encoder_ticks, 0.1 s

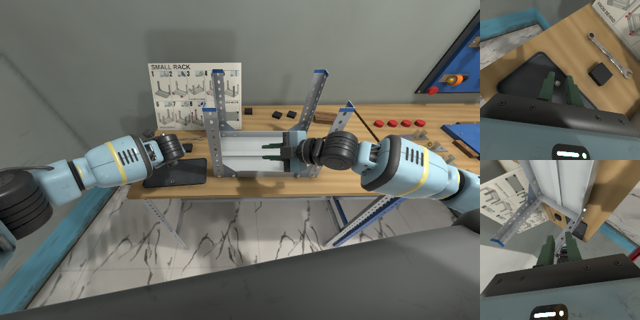R joints 64 60 -62 120 54 -34 -41, 509 -164 171, 60 61 -52, -69 6 -72, 22. L joints 90 22 -97 74 36 -74 -82, 650 195 53, 56 32 -76, 51 -86 1, 22. Torso joints 478. Base. Head -10 49. Camera 140 -13 576, 65 -11 -75, -17 -99 0
2780,2727,1346,3415,2661,1657,1584,22,3077,2300,940,2895,2463,1205,1118,22,478,0,0,2048,1936,2602

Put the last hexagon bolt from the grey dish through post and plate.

2780,2727,1346,3415,2661,1657,1583,22,3062,2292,936,2872,2453,1223,1121,22,478,0,0,2048,1934,2602
